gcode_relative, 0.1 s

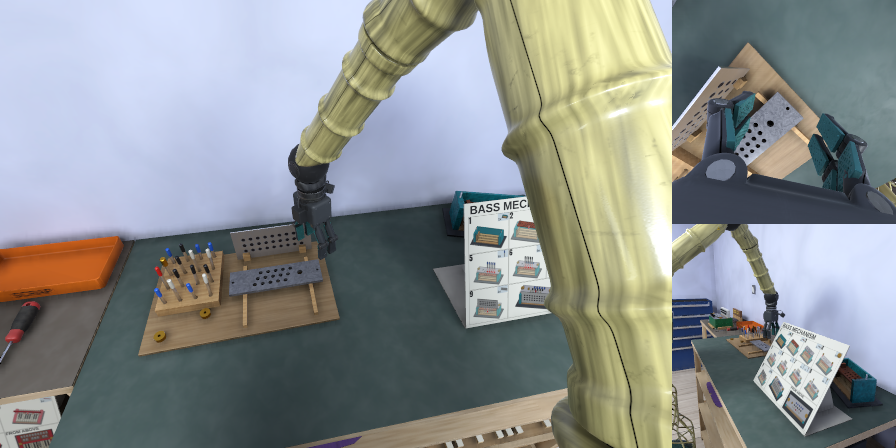R 731 -10 120, 0 -2 -100, -81 -59 1, 81. Base. Head -5 41. Camera 135 -9 694, 75 -7 -65, -9 -100 0

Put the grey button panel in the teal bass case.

G91 G1 X-5.4 Y26.1 Z-2.3 A-0.1 B-0.5 C-5.5 S89.7
